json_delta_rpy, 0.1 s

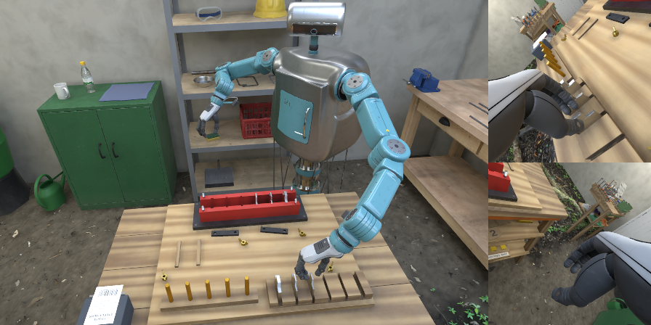R 403 -257 1025, 0 1 -100, 100 0 0, 40, tips 15 19 124, 21 74 126, 4 74 125. L 528 531 956, 0 1 -100, -86 50 1, 19, tips 15 -30 125, 21 -64 125, 4 -65 125. Base. Camera 989 891 1716, -46 -69 -56, -82 57 -3

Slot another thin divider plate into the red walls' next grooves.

{"left": {"position": {"x": -0.1, "y": 0.0, "z": -5.6}, "rotation": {"roll": -0.2, "pitch": -0.1, "yaw": 0.2}, "grip": 0.12, "thumb": {"thumb_x": 0.0, "thumb_y": -1.4, "thumb_z": 0.0}, "index": {"index_x": 0.0, "index_y": 2.1, "index_z": 0.1}, "middle": {"middle_x": 0.0, "middle_y": 2.3, "middle_z": 0.1}}}
